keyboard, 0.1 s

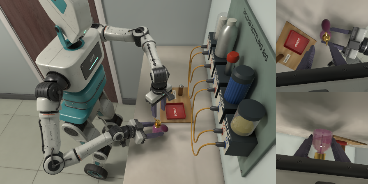R 38 979 600, 81 47 35, -39 0 92, 60. L 43 847 624, -1 100 1, -75 0 -66, 50. Base. Camera 1012, -6 74 67, 100 8 0

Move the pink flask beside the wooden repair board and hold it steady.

R> f1 x14 L> a1 f1 s6 e2
